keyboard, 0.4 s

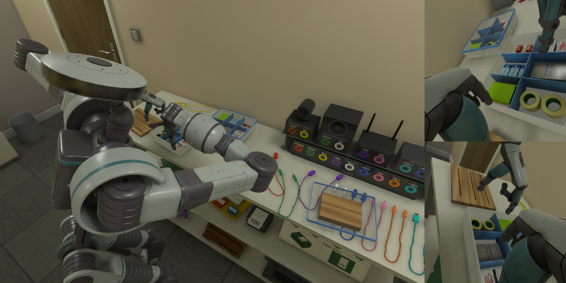R -249 850 1033, 0 100 2, -24 -2 97, 86, tips 21 -14 152, 22 129 153, 9 55 93. L -362 870 1246, -7 100 -1, -99 -7 -14, 72, tips 21 5 153, 21 -121 154, 9 -54 93. Base. Camera 943, -3 65 76, 100 5 0

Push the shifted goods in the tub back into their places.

R> f3 L> x3
